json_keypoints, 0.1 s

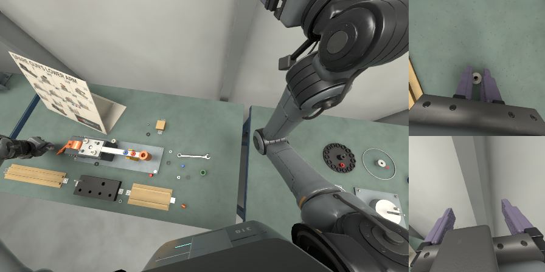R 538 -240 568, 99 0 -14, 0 -100 0, 94. L 549 753 31, 34 28 -90, 63 -78 0, 20. Base. Camera 211 -11 721, 30 -7 -95, -21 -98 0
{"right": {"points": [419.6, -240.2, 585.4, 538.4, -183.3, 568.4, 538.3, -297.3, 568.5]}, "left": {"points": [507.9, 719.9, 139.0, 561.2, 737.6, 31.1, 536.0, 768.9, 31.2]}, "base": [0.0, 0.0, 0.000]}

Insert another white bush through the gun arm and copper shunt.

{"right": {"points": [419.6, -240.2, 585.5, 538.4, -183.4, 568.4, 538.3, -297.4, 568.5]}, "left": {"points": [507.8, 719.3, 142.0, 554.9, 744.9, 34.1, 542.2, 760.6, 34.2]}, "base": [0.1, 0.1, 0.000]}
